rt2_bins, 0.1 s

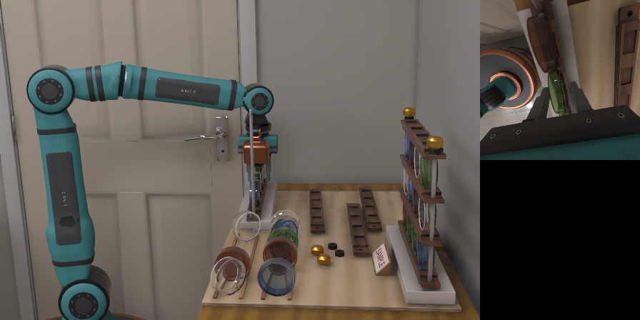R 517 237 93, 0 0 -100, 97 23 0, 41. Camera 1047 -1423 560, -32 92 -23, 95 33 -3

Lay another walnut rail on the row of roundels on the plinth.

0 128 128 140 128 128 128 161
